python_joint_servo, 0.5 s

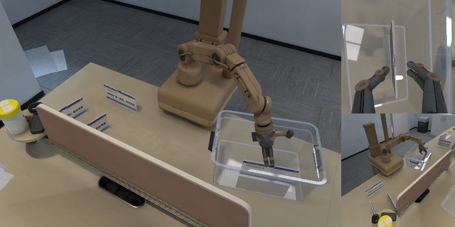R joints -60 57 59 -4 48 24, 289 446 141, 11 38 -92, 94 26 22, 34, tips 0 -24 122, 10 24 123, -10 24 123. Torso joints 429. Camera 955 431 949, -61 -36 -71, -50 87 -1
arm.servo_j([-1.046, 1.001, 1.033, -0.061, 0.831, 0.418])
arm.gripper.move(0.034)
arm.move_thumb(0.000, -0.024, 0.122)
arm.move_index(0.010, 0.024, 0.123)
arm.move_middle(-0.010, 0.024, 0.123)
torso.move(0.429)

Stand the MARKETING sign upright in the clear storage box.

arm.servo_j([-0.830, 0.808, 1.099, -0.204, 1.041, 0.595])
